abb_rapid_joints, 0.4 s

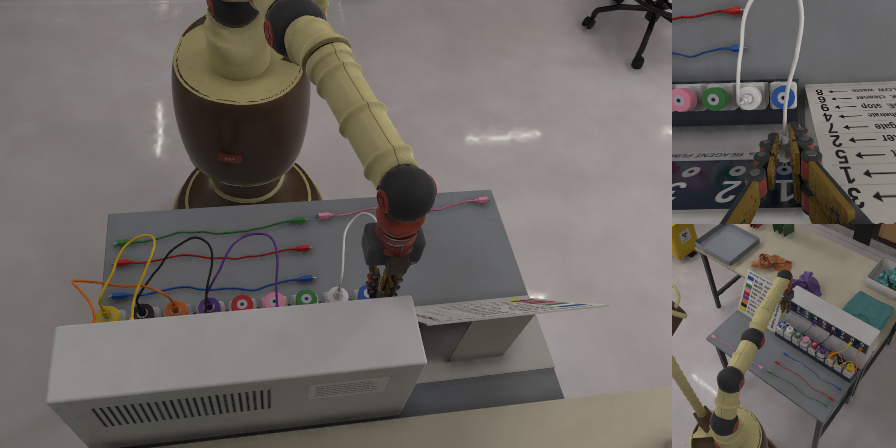R joints -31 34 47 12 0 86 16, 701 394 939, 2 0 -100, -25 97 0, 12. Torso joints 90. Base. Camera 1243 291 1904, -57 1 -82, -10 99 8
MoveAbsJ [-30.5,34.0,46.6,12.3,-0.3,85.9,15.8], vmax, fine, tool0;
g_MoveTo 12.2;
Set_torso [89.9];
Set_base [0.0,0.0,0.0];

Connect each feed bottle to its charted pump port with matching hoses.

MoveAbsJ [-30.3,36.0,44.6,11.7,-0.1,86.4,15.7], vmax, fine, tool0;
g_MoveTo 0.1;
Set_base [0.1,0.1,0.0];
